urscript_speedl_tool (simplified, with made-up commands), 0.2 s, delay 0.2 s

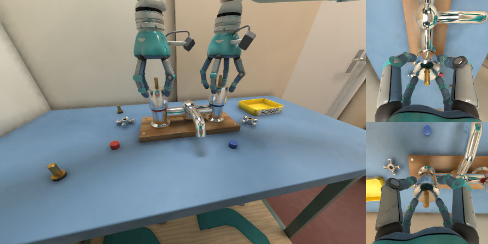R 106 88 364, 1 100 -1, -84 1 55, 58, tips 0 -35 123, 36 0 124, 0 36 123, -36 0 124. L -71 88 329, -1 100 -1, 83 0 -56, 58, tips 0 35 124, 36 0 124, 0 -37 124, -36 0 123. Base. Camera 215, 0 50 87, 100 0 0

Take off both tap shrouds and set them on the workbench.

right: speedl(in_tool([-0.001, -0.001, 0.001, 0.00, 0.00, 0.00]), a=5)
right: rq_move(186)
right: set_thumb([0.000, 0.013, -0.002])
right: set_index([-0.008, 0.000, 0.000])
right: set_middle([0.000, -0.021, -0.002])
right: set_ring([0.008, 0.000, 0.000])
left: speedl(in_tool([0.000, 0.000, 0.000, 0.00, 0.00, 0.00]), a=5)
left: rq_move(184)
left: set_thumb([0.000, 0.012, -0.004])
left: set_index([0.007, 0.000, -0.004])
left: set_middle([0.000, 0.002, -0.004])
left: set_ring([0.020, 0.000, 0.000])
set_base([0.000, 0.000, 0.00])
